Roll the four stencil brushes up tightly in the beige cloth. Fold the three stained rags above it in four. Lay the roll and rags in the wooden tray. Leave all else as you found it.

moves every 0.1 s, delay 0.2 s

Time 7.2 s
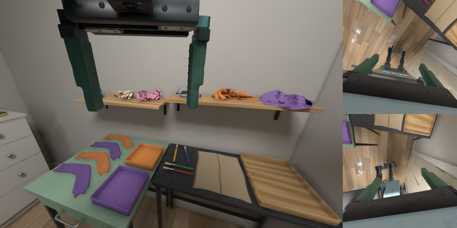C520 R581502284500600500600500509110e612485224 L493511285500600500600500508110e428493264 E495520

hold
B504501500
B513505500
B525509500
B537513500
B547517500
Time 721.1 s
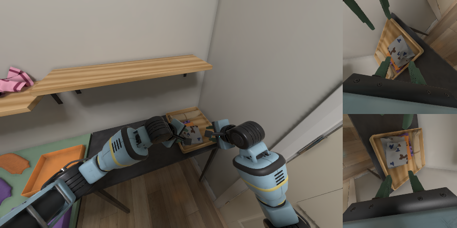C542 R546609337480574564478433571059e585619251 L515610335549574547447568449064e422599281 E500542

R499478495505499501500e499499504 L484477491500498500500
R498477495505499501500e498499504 L484477491501498499500
R498477496505499502500e499498505 L483477491
R498478496505498502500e500497505 L483477491500499500500
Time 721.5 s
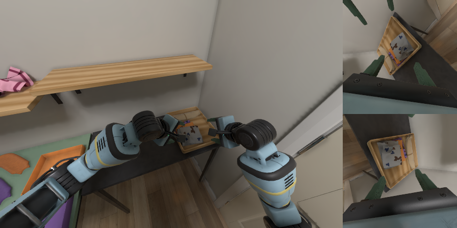C542 R546601335478570568478428566080e585618252 L508601332548573548449568448080e418597282 E500542

R498479495504498501500e500498506 L484477491500498500500
R498478495504499501500e499497507 L485477492501498499500
R499483496504499501500 L487482493
R499488497503499501500 L491487495500499500500
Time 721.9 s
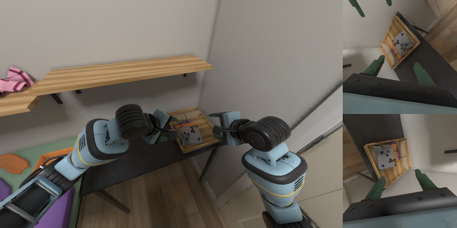C542 R545591333475564572479424561080e585617254 L501591328547572550451569447080e413594282 E500542

R500494499 L496494498
R500498500 L499498500
hold
L500500500
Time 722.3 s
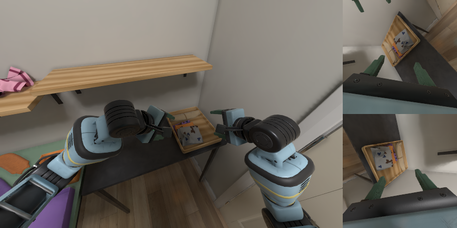C542 R545587332474562574479421558080e585617256 L498587326547572551451569447080e411592283 E500542

hold
hold
hold
hold
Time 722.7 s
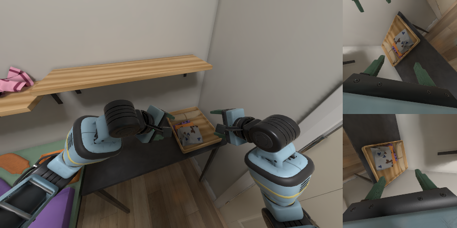C542 R545587332474562574479421558080e585616256 L498586326547572551451569447080e411592283 E500542

hold
hold
hold
hold
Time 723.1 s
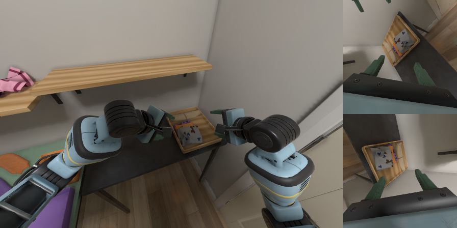C542 R545587332474562574479421558080e585616256 L498587326547572551451569447080e411592283 E500542

done
